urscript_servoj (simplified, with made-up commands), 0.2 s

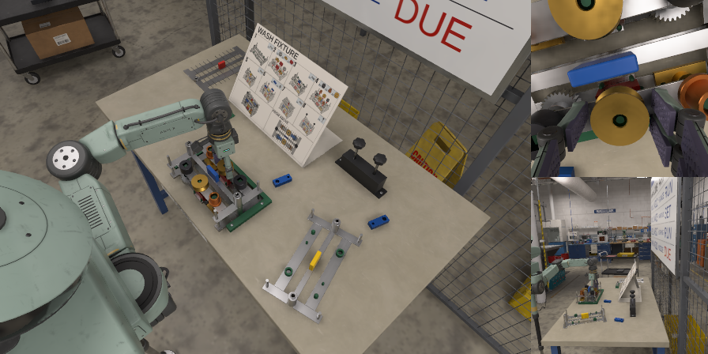R joints -89 104 81 107 -106 -95 -5, 616 258 75, 0 0 -100, 25 97 0, 60. Torso joints 609. Base. Camera 281 -343 958, 37 45 -81, 77 -64 0
servoj([-1.5518, 1.8177, 1.4054, 1.8643, -1.8556, -1.6519, -0.0885])
rq_move(128)
set_torso([0.609])
set_base([0.000, 0.000, 0.0000])

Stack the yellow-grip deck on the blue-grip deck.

servoj([-1.5474, 1.8300, 1.3833, 1.8538, -1.8728, -1.6712, -0.0899])
set_base([0.000, 0.000, 0.0001])
